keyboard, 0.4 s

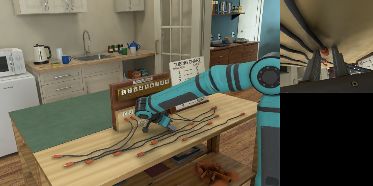R 137 552 1142, 60 67 44, -59 0 81, 22. Base. Camera 568, -1 30 95, 100 4 0

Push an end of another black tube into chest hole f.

> d1 r1 s1 x22
